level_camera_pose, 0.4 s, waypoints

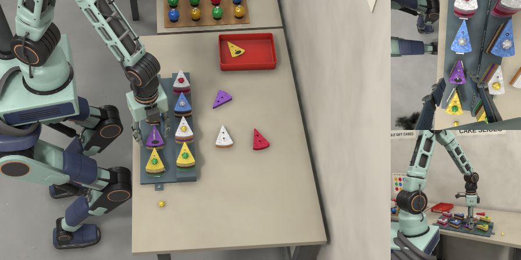R -147 1308 901, 0 100 0, 91 0 41, 61. Base. Camera 1365, -1 82 57, 100 2 0
R463827475500600500591500541061 B500500500

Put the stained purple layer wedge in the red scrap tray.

R463830475500600500591500541061
